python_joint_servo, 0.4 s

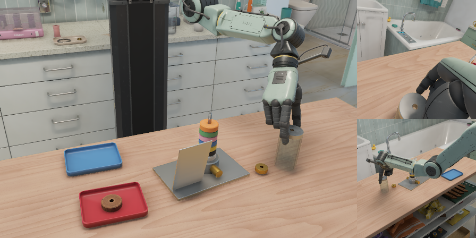R joints -26 38 56 -33 -71 86, 790 232 963, 23 20 -95, 64 -77 0, 49, tips 19 10 149, 19 102 150, 8 53 90, -14 48 80. Torso joints 769. Camera 1489 -292 1438, -84 26 -48, 28 96 3
arm.servo_j([-0.445, 0.670, 0.974, -0.584, -1.238, 1.502])
arm.gripper.move(0.049)
arm.move_thumb(0.019, 0.010, 0.149)
arm.move_index(0.019, 0.102, 0.150)
arm.move_middle(0.008, 0.053, 0.090)
arm.move_ring(-0.014, 0.048, 0.080)
torso.move(0.769)

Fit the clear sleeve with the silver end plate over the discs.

arm.servo_j([-0.446, 0.667, 0.961, -0.588, -1.223, 1.514])
arm.gripper.move(0.043)
arm.move_thumb(0.019, 0.015, 0.149)
arm.move_index(0.019, 0.098, 0.150)
arm.move_middle(0.008, 0.052, 0.089)
